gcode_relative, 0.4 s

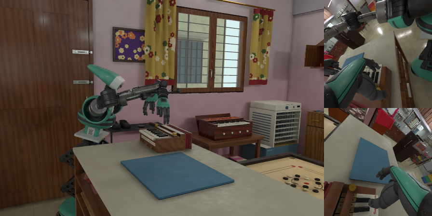R 562 -426 190, 0 0 -100, 12 -99 0, 69, tips 15 5 124, 24 89 126, 6 89 126, -10 40 66, -22 39 59. L 435 -137 190, 1 0 -100, 51 86 0, 68, tips 16 -6 124, 24 -89 126, 6 -89 125, -10 -40 64, -21 -39 57. Base. Camera 623 -1916 466, -6 99 -13, 100 6 2

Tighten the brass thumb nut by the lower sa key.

T1 G91 G1 X-45.2 Y-21.5 Z30.1 A0.2 B-0.1 C17.6 S69.8
T2 G91 G1 X-45.8 Y20.9 Z30.3 A-0.2 B0.0 C4.3 S69.7
T2 M100 (little) -0.3 0.1 2.2
